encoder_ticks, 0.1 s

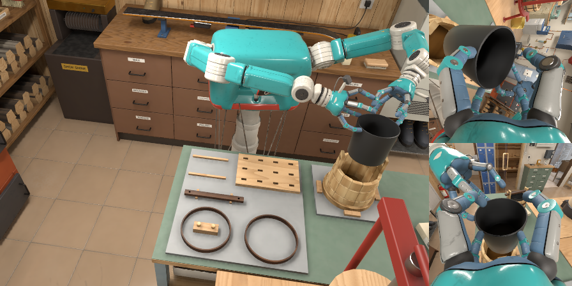R joints 114 15 -84 65 -69 8 -42, 514 266 395, 32 93 -19, 63 -36 -69, 97, tips 0 -54 123, 54 0 123, 0 56 123, -57 0 123. L joints 137 97 -122 100 -36 47 9, 503 344 385, 57 -59 -58, 79 19 59, 96, tips 0 55 123, 56 0 123, 0 -55 123, -54 0 123. Torso joints 465. Base. Camera 1365 -288 1060, -72 6 -69, 4 100 5
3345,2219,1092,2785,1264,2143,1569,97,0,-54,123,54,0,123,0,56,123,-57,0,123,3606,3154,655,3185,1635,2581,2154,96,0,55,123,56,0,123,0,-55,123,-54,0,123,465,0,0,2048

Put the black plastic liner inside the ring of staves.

3345,2195,1086,2774,1263,2125,1576,83,0,-53,123,55,0,123,0,31,122,-49,0,124,3596,3169,660,3198,1647,2581,2135,95,0,55,123,29,0,123,0,-55,123,-58,0,122,465,0,0,2048
